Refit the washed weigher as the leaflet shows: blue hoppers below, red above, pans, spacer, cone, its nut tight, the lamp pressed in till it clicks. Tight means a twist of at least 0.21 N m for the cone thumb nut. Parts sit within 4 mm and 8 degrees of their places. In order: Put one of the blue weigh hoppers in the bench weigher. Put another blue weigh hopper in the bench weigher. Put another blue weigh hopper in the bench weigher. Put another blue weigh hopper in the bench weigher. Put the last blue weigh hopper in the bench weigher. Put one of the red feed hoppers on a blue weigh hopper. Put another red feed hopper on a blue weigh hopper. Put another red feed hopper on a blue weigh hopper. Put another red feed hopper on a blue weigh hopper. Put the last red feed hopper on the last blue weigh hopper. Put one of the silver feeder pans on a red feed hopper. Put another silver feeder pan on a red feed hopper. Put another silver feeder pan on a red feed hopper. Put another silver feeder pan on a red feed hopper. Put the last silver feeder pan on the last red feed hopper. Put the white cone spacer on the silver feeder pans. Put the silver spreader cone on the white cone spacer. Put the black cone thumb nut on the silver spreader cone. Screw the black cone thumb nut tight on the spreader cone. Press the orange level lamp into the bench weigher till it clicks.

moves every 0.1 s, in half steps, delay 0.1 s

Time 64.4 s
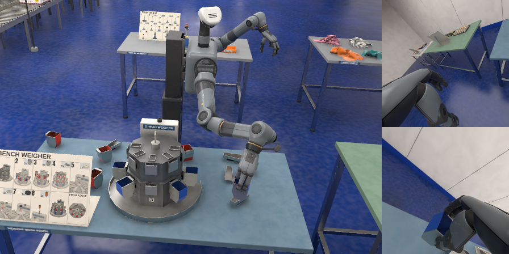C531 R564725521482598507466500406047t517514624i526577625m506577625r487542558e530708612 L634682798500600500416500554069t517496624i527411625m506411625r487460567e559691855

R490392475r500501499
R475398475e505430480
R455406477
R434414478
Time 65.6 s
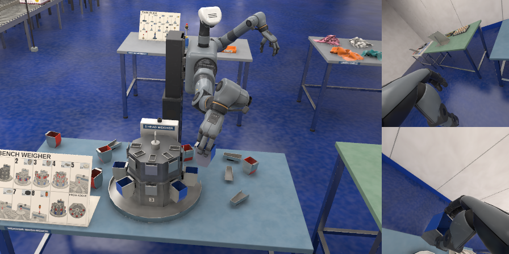C531 R520681512483598508459500409047t517514624i526577625m506577625r486543557e523681605 L634682798500600500416500554069t517496624i527411625m506411625r487460567e559691855

R411546519501538503500
R423560519499540502500
R434568521499540502500
R441570520501540503500e478536510
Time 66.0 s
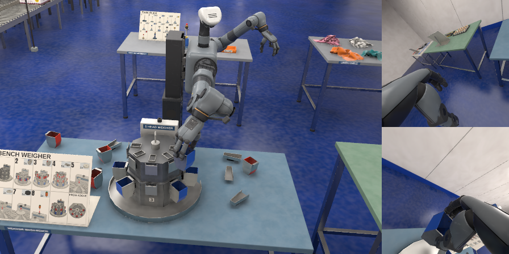C531 R502691516486598512436500424047t517514624i526577625m506577625r486543557e517688606 L634682798500600500416500554069t517496624i527411625m506411625r487460567e559691855

R445572521501538503500e480534509
R448572520499538502500e484530507
R451574519500538500500
R451574519500538500500
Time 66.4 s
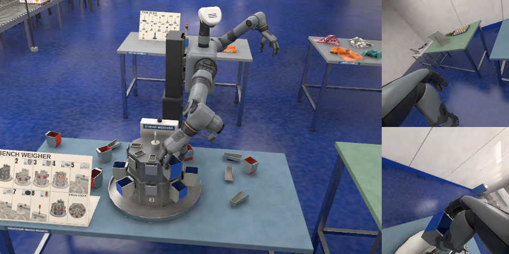C531 R492705520489598515418500442047t517514624i526577625m506577625r486543557e513696609 L634682798500600500416500554069t517496624i527411625m506411625r487460567e559691855

R454574519500538500500
R455576520502538501500
R454580521501538503500
R454582521499536502500
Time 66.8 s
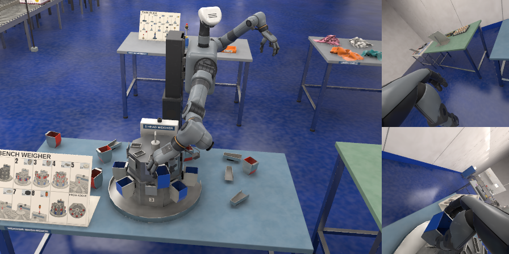C531 R481724525495598519404500471047t517514624i526577625m506577625r486543557e512700610 L634682798500600500416500554069t517496624i527411625m506411625r487460567e559691855

R453586520500536500500
R455582520500534500500
R461574518499528502500
R470560515499522502500
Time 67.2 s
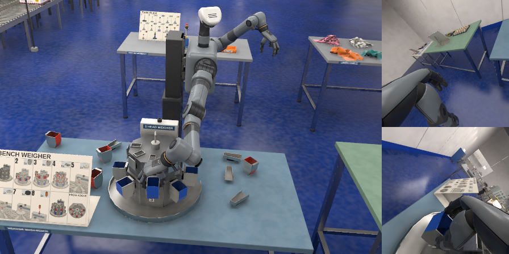C531 R471743529500598520400500497047t517514624i526577625m506577625r486543557e513699610 L633682798500600500416500554069t517496624i527411625m506411625r487460567e559691855

R483530508
R493506503
hold
R500498500500500500500
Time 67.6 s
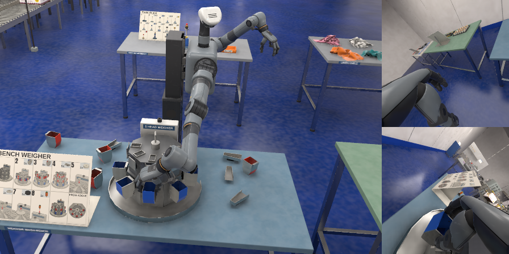C531 R468749531501598520400500504047t517514624i526577625m506577625r486543557e515695608 L634682798500600500416500554069t517496624i527411625m506411625r487460567e559691855

R500498500
hold
R503500502
R503510514501500498500
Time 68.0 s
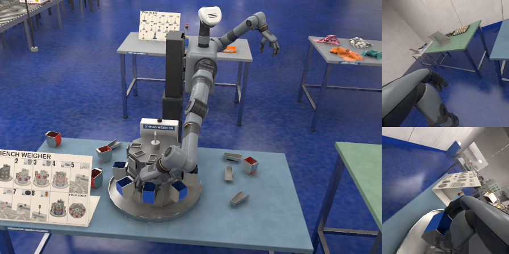C531 R468749530501598520400500505047t517514624i526577625m506577625r486543557e515694608 L634682798500600500416500554069t517496624i527411625m506411625r487460567e559691855

R499520528
R495522527
R497520517
R500520507
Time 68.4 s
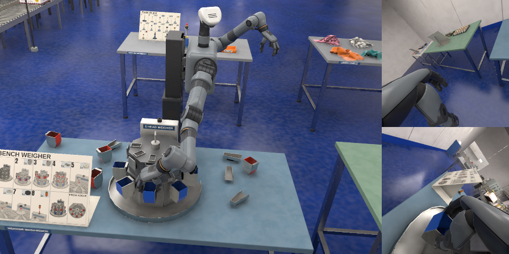C531 R468753535501598520400500504047t517514624i526577625m506577625r486543557e510706613 L633682798500600500416500554069t517496624i527411625m506411625r487460567e559691855

R502522501
R500522500
R500518500
R500508500
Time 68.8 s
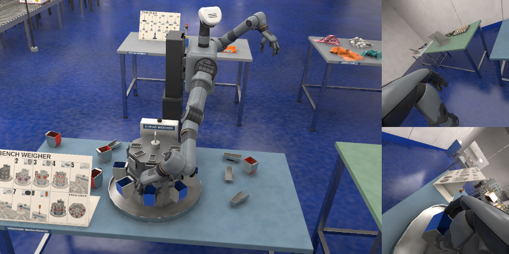C531 R468757535501598520400501505047t517514624i526577625m506577625r486543557e511707613 L634682798500600500416500554069t517496624i527411625m506411625r487460567e559691855

R500500500498502499500
hold
R500498500500500500500
hold
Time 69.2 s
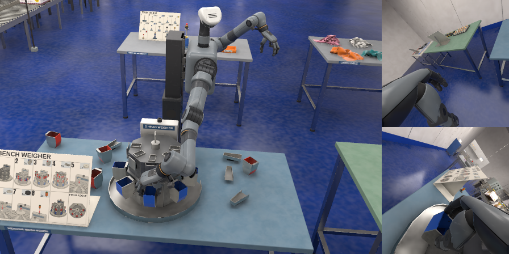C531 R468758535502598520400501505047t517514624i526577625m506577625r486543557e511707613 L634682798500600500416500554069t517496624i527411625m506411625r487460567e559691855

hold
Rt501516498i500493499m500492498
R500496500t500505500i500498500m500497500
R500490500t500499500i500501500m500501500
R499482497t500499500m500501500
R499468497t500499500i500502500m500502500
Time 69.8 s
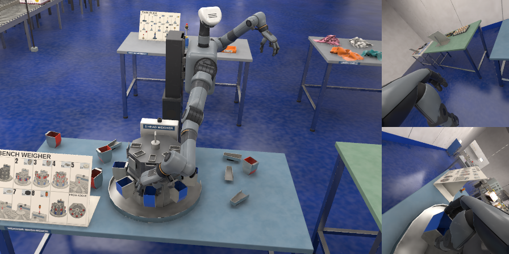C531 R468758535502598520400501505049t517513624i526578625m506578625r486543557e511707613 L634682798500600500416500554069t517496624i527411625m506411625r487460567e559691855

R506456494500498500500t500498500i500502500m500502500
R531450484500488500500t500495500i501506500m500506500r500499502
R558448470498476499500t500491500i501510500m500511500r500499505
R575450466498468499500t500493500r500499505
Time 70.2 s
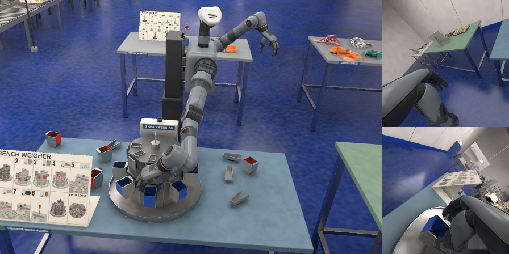C531 R471749533501598519400501501054t517510624i527581625m506581625r486542557e511706613 L633682798500600500416500554069t517496624i527411625m506411625r487460567e559691855

R577448465498464499500r500499505
R576448467498464499500t500499500m500501499r500499505
R575450469498464499500r500499505
R572456474498464499500
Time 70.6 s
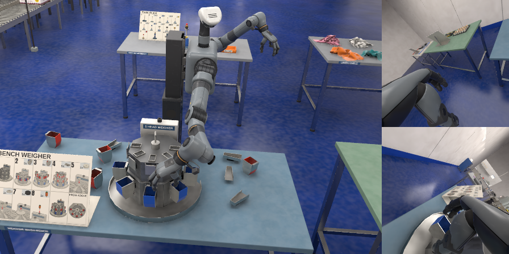C531 R487738525496598518403501476070t517504624i527589625m506590625r487541563e516706612 L634682798500600500416500554069t517496624i527411625m506411625r487460567e559691855

R573456476497464498500
R574460482497464498500
R576464487499464497500
R579470497499462497500
